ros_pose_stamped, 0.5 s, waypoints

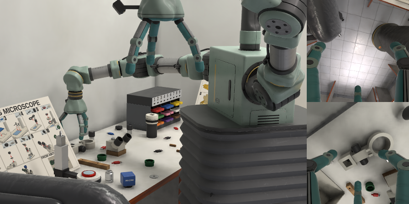R 504 -603 81, 0 -1 -100, -97 25 0, 98, tips 0 -58 147, 49 29 147, -49 29 147. L 426 419 506, -1 0 -100, 0 -100 0, 142, tips 0 82 147, 71 -41 147, -71 -41 147. Base. Camera 692 1380 638, -25 -95 -21, -97 25 2
right_pose: {position: {x: 0.5039, y: -0.6032, z: 0.0809}, orientation: {x: 0.611, y: -0.791, z: 0.003, w: 0.002}}
right_gripper: {position: 0.0983}
right_thumb: {thumb_x: 0.0000, thumb_y: -0.0575, thumb_z: 0.1467}
right_index: {index_x: 0.0494, index_y: 0.0285, index_z: 0.1468}
right_middle: {middle_x: -0.0493, middle_y: 0.0286, middle_z: 0.1467}
left_pose: {position: {x: 0.4262, y: 0.4188, z: 0.5060}, orientation: {x: -1.000, y: 0.000, z: 0.005, w: 0.002}}
left_gripper: {position: 0.1421}
left_thumb: {thumb_x: 0.0000, thumb_y: 0.0820, thumb_z: 0.1466}
left_index: {index_x: 0.0711, index_y: -0.0411, index_z: 0.1465}
left_middle: {middle_x: -0.0711, middle_y: -0.0410, middle_z: 0.1465}
base: {forward: 0.0000, left: 0.0000, turn_left: 0.000}

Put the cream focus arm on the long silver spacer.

right_pose: {position: {x: 0.4998, y: -0.6015, z: 0.0243}, orientation: {x: 0.608, y: -0.794, z: 0.003, w: 0.002}}
right_gripper: {position: 0.0989}
right_thumb: {thumb_x: 0.0000, thumb_y: -0.0551, thumb_z: 0.1467}
right_index: {index_x: 0.0479, index_y: 0.0275, index_z: 0.1468}
right_middle: {middle_x: -0.0479, middle_y: 0.0276, middle_z: 0.1467}
left_pose: {position: {x: 0.4263, y: 0.4187, z: 0.5060}, orientation: {x: -1.000, y: 0.000, z: 0.005, w: 0.001}}
base: {forward: 0.0000, left: 0.0001, turn_left: 0.000}
